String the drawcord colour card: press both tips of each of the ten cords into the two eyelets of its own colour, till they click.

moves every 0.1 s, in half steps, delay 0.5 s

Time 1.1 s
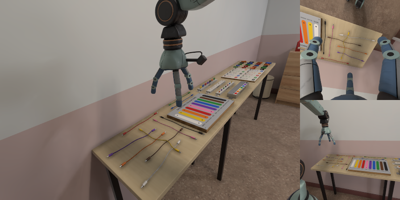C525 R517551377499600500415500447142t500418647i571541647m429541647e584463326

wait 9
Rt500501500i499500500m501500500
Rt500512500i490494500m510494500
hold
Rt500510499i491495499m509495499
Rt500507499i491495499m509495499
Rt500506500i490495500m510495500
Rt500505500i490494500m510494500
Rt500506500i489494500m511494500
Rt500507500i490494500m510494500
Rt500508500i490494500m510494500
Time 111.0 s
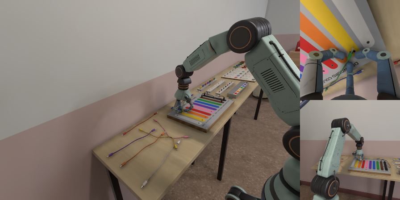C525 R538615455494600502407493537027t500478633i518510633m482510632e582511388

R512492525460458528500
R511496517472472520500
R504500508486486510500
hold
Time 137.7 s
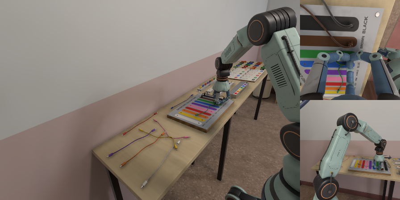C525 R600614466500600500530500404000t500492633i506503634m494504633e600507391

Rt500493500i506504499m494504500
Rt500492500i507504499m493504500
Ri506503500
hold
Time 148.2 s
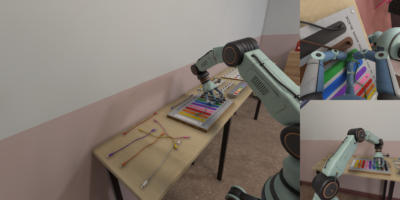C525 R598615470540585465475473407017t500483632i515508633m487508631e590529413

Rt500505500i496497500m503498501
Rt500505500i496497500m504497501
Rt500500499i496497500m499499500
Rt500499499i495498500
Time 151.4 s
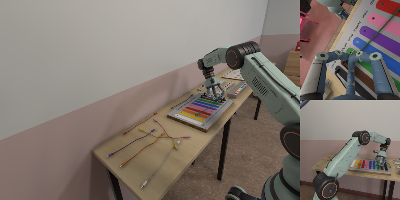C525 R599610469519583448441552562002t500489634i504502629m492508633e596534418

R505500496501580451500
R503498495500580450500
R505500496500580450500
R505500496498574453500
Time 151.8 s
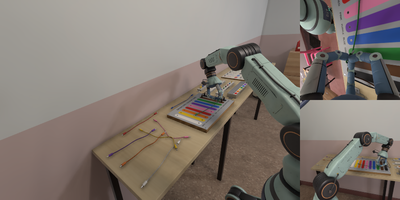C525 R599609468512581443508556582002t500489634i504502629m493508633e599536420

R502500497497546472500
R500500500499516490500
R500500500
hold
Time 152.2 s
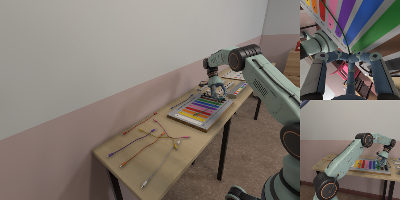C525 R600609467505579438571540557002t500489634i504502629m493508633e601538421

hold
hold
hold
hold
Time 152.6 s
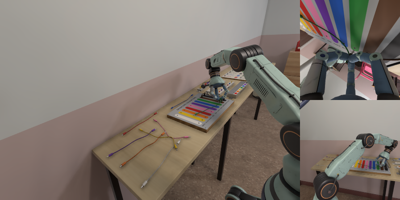C525 R600608466500577436594522527002t500489634i504502629m493508633e603538422

hold
hold
hold
hold
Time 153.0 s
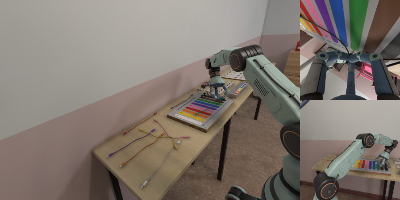C525 R600609466500577437594522527002t500489634i504502629m493508633e603538422

hold
hold
R504508498499500494500
R508516496498500492500
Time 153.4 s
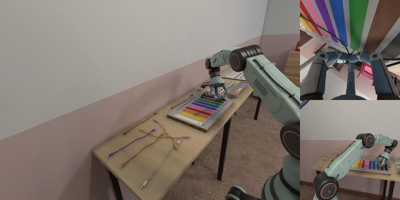C525 R600609466500577437594522527002t500489634i504502629m493508633e603538422

R505516496
R501512498
hold
hold
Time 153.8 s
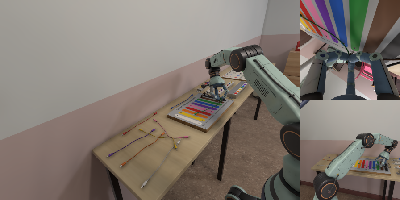C525 R600609466500577437594522527002t500489634i504502629m493508633e603538422

hold
hold
hold
hold
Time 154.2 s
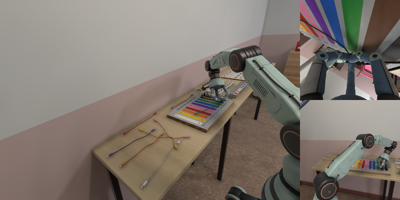C525 R602612466503577436594519527002t500489634i504502629m493508633e602539422

hold
hold
hold
hold
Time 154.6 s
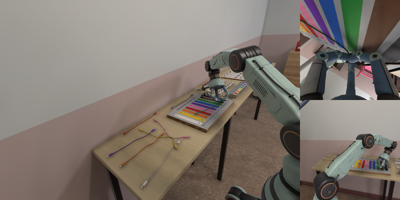C525 R602612466503577436594519527001t500489634i504502629m493509633e602539422

R500498500
R498498499501500498500
R496498492503498488500
R492500487506498480500
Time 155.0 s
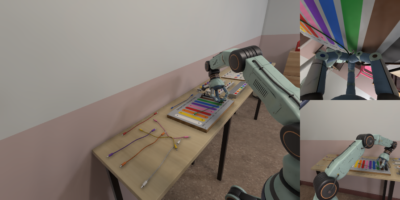C525 R602612466503577436594519527001t500489634i504502629m493509633e602539422

R492502490505498484500
R497502498
R500504500
R500506500
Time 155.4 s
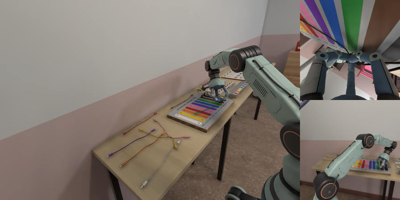C525 R601612466503577436594518527001t500489634i504502629m493509633e602539422

hold
hold
hold
hold
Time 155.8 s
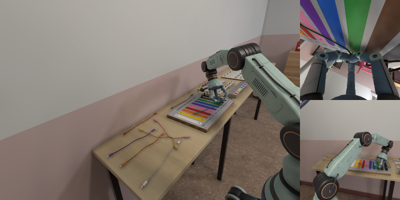C525 R600612464512578439595508529001t500489634i504502629m493509633e599536420

hold
hold
hold
hold
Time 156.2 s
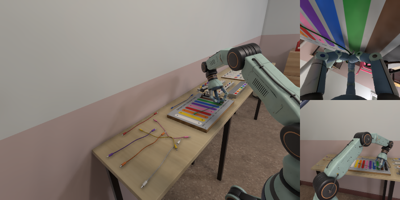C525 R600612464512578439595508529001t500489634i504502629m493509633e599536420

hold
R501502506
R502502508
R502500511
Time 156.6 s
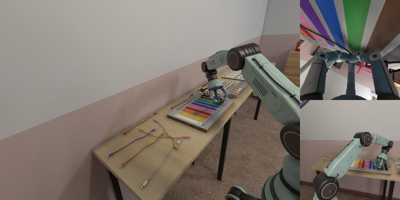C525 R600612464512578439595508529001t500489634i504502629m493509633e599536420

R501498510
R499500509
R500502507
R499502504
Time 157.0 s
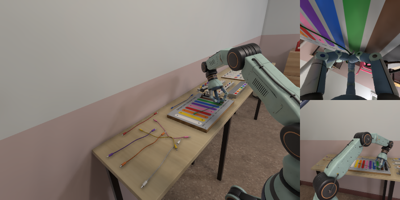C525 R600612464512578439595508529001t500489634i504502629m493509633e599536420

R499502502503500499500
R501502498506500499500
R504502498508498498500
R504502498507498500500
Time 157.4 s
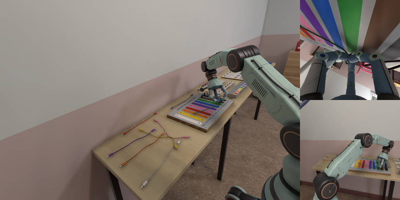C525 R601612466512578439595508529001t500489634i504502629m493509633e599539421

R501502498507498500500
R498502499506498499500
R496502499506498499500
R496502502506498499500
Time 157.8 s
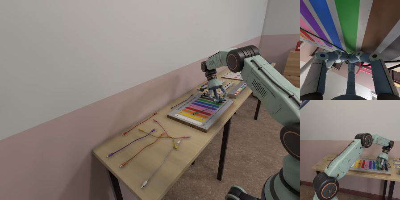C525 R601613467513580441595507529001t500489634i504502629m493509633e599537420

hold
R502502501503500499500
R503502499503500499500
R501500498
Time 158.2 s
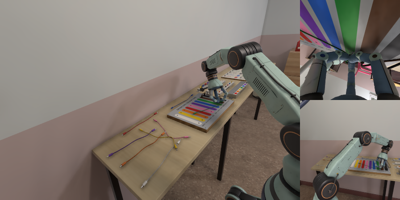C525 R601613467514582445595505531001t500489634i504502629m493509633e598534418

hold
hold
hold
hold
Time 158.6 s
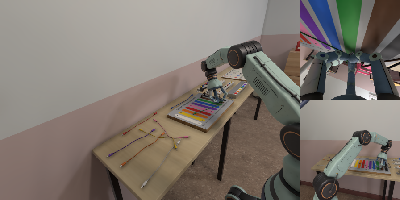C525 R601614467515584447595503532001t500489634i504502629m493509633e598533418

hold
hold
hold
Rt500506496i497498498m506493495
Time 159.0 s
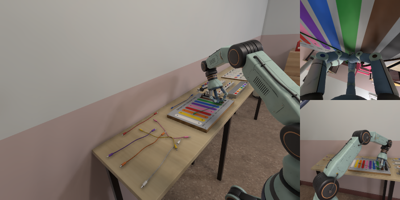C525 R601614467515584448595503532001t500489634i504502629m493509633e598533417

Rt500502499i499499500m502498499
Rt500499500i501501500m499501500
Rt500496500i503502500m497502500
Rt500492499i509506501m492502499
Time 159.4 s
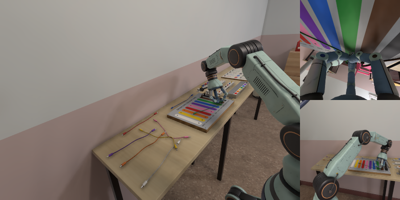C525 R601613467515584448595503532001t500489634i504502629m493509633e598533417

Ri510506503m492501499
Rt500496499m494499499
Ri506503503
R500500500504500501500i506503503
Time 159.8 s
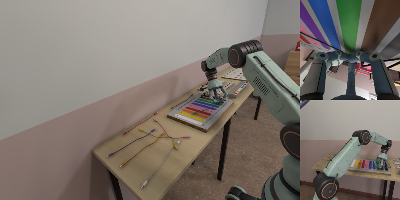C525 R601613467515584448595503532002t500489634i504502629m493509634e598533417

R501498496523504505500i507503503
R501496491539508509500i507503503
R501494488547510512500i504502502
R499494490550510511500i499500500
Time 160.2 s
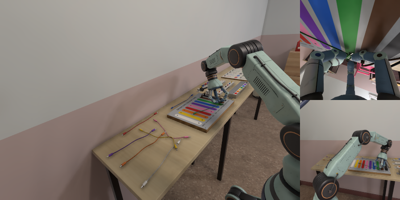C525 R601613467515584448595503532018t500481633i511507630m485510633e598532417

R499492490550508511500i498499499
R500492493544508510500
R501496496526506505500
Ri499499500
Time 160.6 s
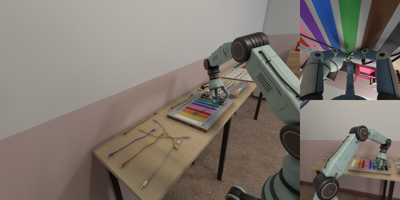C525 R601613466510592462596501529022t500481632i517510633m484509632e599523410

R499502502502500501500
hold
hold
R498498503t500505500i495497500m504497500
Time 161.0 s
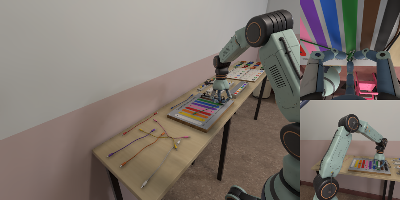C525 R600612465501600498598500522022t500481632i517510633m484509632e600506390

R495498504
Ri495497500m504497500
Rt500504500i495497500m504498500
R502500501t500504500i495497500m504498500
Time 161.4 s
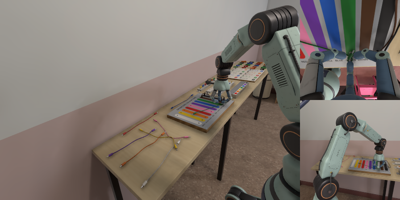C525 R600612465500600500598500522021t500481632i516509633m484509632e600506390

R503502502t500504500i495497499m504498500
R503504502t500504500i495497499m504497500
R502506501t500504500m504497500
R502506501t500505500m505498500
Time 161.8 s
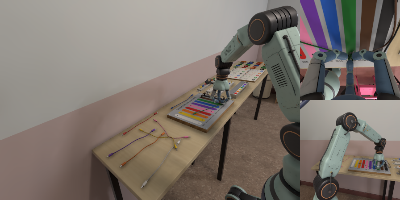C525 R600612466500600500598500522011t500486632i511506633m488507633e600506390

R500508500t500501500i498499499m502499499
R500508500t500505496i492496494m507496494
R500508500t500512491i483490486m516491486
R500508500t500518485i476487476m523487477
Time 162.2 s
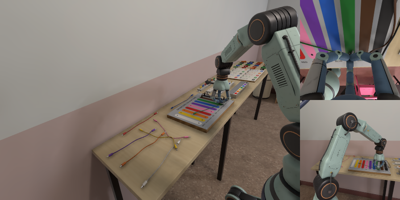C525 R600612466500600500598500522001t500490632i506503633m492504633e600506390

R500510500t500519484i475486473m524486474
R500510500
R500512500
hold
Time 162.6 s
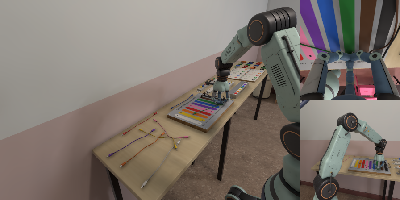C525 R600614466500600500598500522000t500492633i506503633m493503633e600507391

Rm524487475
hold
hold
hold
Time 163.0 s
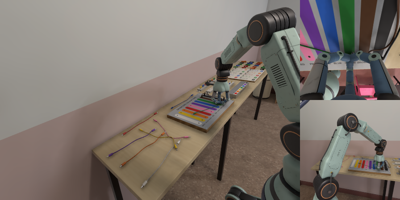C525 R600614466500600500598500522000t500494632i505503632m494503632e600507392

R500504500t500518485
R500494500t500513488i481489480m519490481
R501484498t500501496i495497493m505498493
R501478498t500489501i509505499m492505499
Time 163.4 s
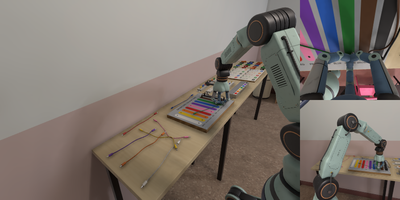C525 R600614466500600500598500522000t500494632i505503632m494503632e600507392

R500484500t500488502i512507501m489507501
Rt500490503
hold
Rt500499500
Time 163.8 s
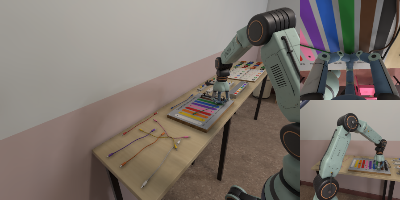C525 R600614466500600500598500522000t500494632i505503632m494503632e600507391

R498498499t500498500i502501500m498501500
R497484498
R492466497499494502500
R478456490497468508500i500501500
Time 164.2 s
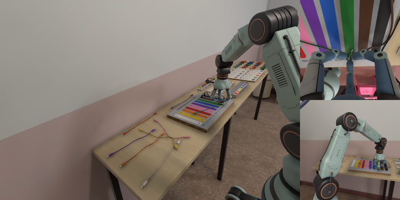C525 R600611466500600500598500522020t500482633i516508633m485509632e600506390

R464456481494440513500
R453468476495420518500
R450486474496410524500
R450496474500408526500
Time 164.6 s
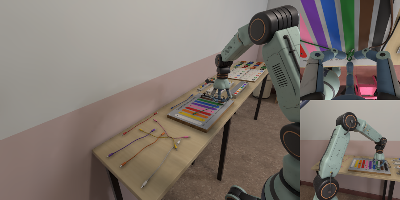C525 R600608466500600500597500522024t500480633i518510633m483510633e600505388

R452500475503408528500
R453500476506410530500
R455500477508412532500
R455502477512412532500
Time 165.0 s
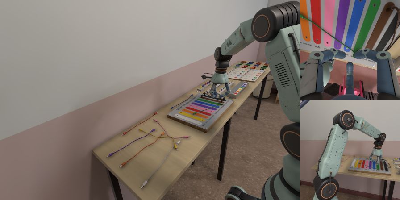C525 R593601462492600496581509558025t500479633i517510633m482510633e600504385

R455502477516412534500
R453502476518414538500
R450504474521416540500
R448508473523422537500
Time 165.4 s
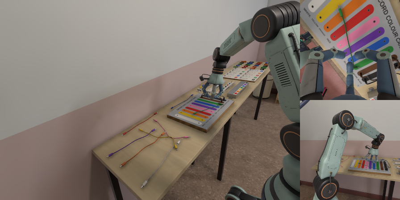C525 R580600456476596487514517598025t500479633i517510633m482510633e599504385

R452514475521434533500
R466520482515456524500
R484522492510476514500
R495514497
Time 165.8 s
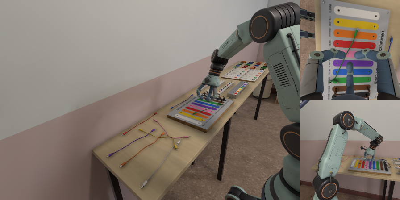C525 R571600451465591480456503590025t500479633i517510633m482510633e598504386

hold
hold
R500500500
R498502499t500501500i500499500
